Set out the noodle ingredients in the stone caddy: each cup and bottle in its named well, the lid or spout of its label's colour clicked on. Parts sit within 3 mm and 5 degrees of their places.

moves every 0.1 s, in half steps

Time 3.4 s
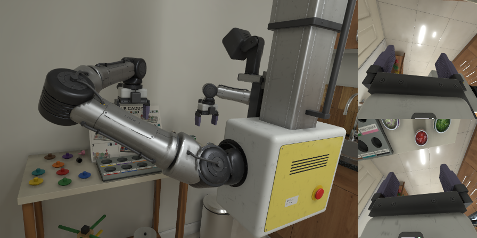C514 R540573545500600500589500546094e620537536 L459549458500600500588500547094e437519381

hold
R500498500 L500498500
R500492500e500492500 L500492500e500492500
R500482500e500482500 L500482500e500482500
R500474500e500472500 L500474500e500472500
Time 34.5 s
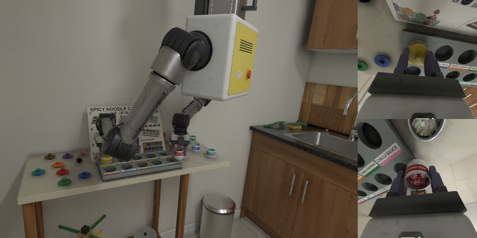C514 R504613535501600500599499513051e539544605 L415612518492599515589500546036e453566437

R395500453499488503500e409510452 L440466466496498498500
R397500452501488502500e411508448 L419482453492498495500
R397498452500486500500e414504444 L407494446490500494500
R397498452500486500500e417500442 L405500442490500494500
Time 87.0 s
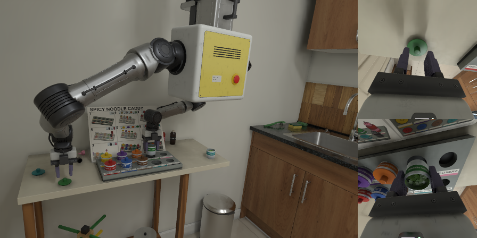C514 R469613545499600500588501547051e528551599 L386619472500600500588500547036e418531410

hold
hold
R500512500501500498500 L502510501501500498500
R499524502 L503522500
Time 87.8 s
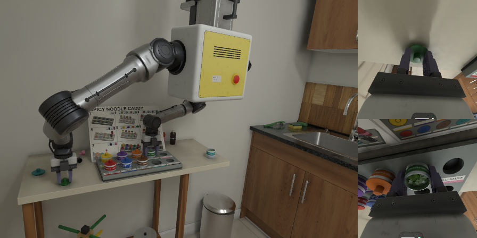C514 R468620545500600500588500547051e528554597 L387626472500600500588500547026e420536412

R499508502
hold
hold
L500502500
hold
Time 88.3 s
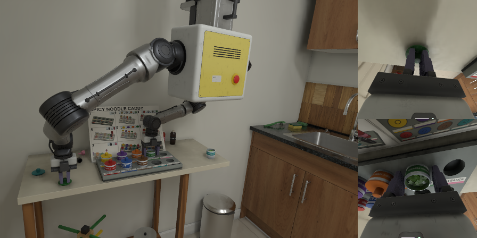C514 R468621545500600500588500547062e528554596 L386627472500600500588500547014e420536412

hold
R503470500 L503470503
R509442502500500500506e498474524 L506440505
R534432509 L516414515
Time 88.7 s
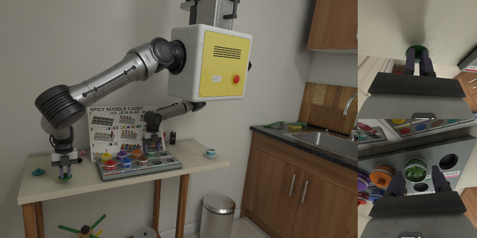C514 R469613545500600500588500547062e528552599 L387619472500600500588500547014e418532410

R564442519 L531412528e481446485
R595466526 L554424544
R605486529 L570446557
R608500529e588492544 L577468568
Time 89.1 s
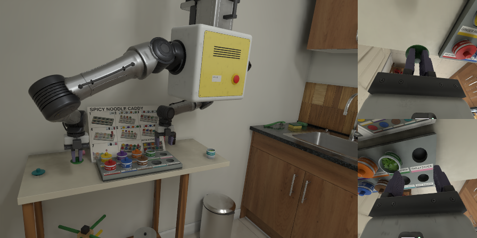C514 R488607551500600500588500547068e541549609 L398604482500600500588500547014e416525409

R608502529e589488539 L581486571
R607502530e593486535 L584496574
R607502528e598484531 L584500574
R605500529e599480527 L583500573
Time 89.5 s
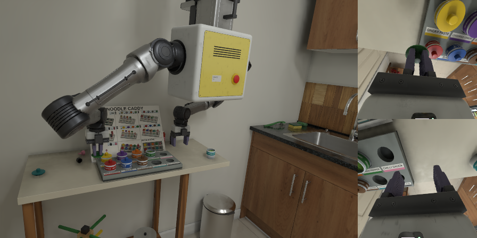C514 R507608556500600500588500547068e560546616 L413603495500600500588500547014e419540416

R605500529e603476522 L581500574
R605500529e608470516 L583500573
R605500529e610464510 L583500573
R605500529e611460506 L583502573
